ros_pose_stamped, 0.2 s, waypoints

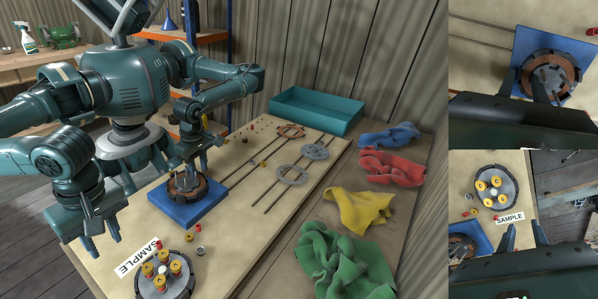R 463 -354 164, -1 -1 -100, 0 -100 1, 34. L 375 -24 89, 2 7 -100, 0 -100 -7, 34. Base. Camera 822 -421 567, -54 63 -56, 76 65 -1
right_pose: {position: {x: 0.4625, y: -0.3543, z: 0.1640}, orientation: {x: 1.000, y: 0.000, z: -0.005, w: 0.004}}
right_gripper: {position: 0.0336}
left_pose: {position: {x: 0.3748, y: -0.0243, z: 0.0892}, orientation: {x: -0.999, y: 0.003, z: -0.012, w: 0.037}}
left_gripper: {position: 0.0340}
base: {forward: 0.0000, left: 0.0000, turn_left: 0.000}

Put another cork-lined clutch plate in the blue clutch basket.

right_pose: {position: {x: 0.4628, y: -0.3546, z: 0.1639}, orientation: {x: 1.000, y: 0.000, z: -0.005, w: 0.009}}
left_pose: {position: {x: 0.3775, y: -0.0220, z: 0.1417}, orientation: {x: -0.999, y: 0.002, z: -0.010, w: 0.041}}
base: {forward: 0.0003, left: 0.0004, turn_left: 0.000}
